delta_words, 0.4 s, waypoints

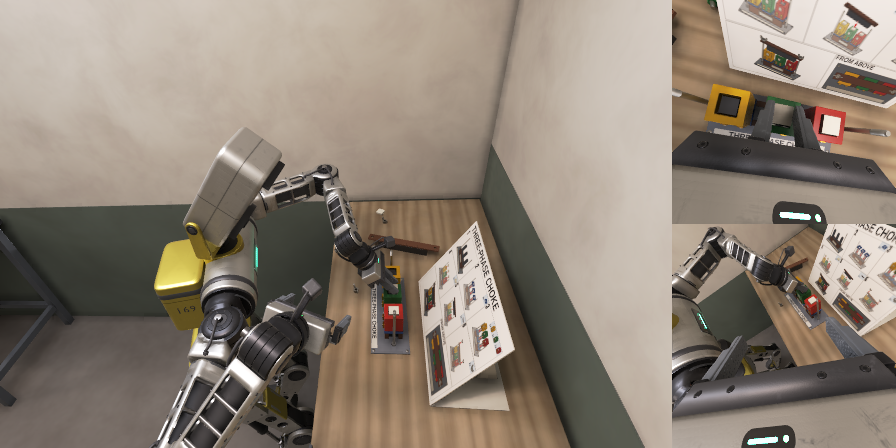R -84 594 471, 26 58 77, 91 13 -40, 110. L 99 859 759, 58 81 -5, -7 0 -100, 26. Base. Camera 988, -5 63 78, 100 8 0

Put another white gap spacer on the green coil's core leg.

L down 6 close 10 B500500500
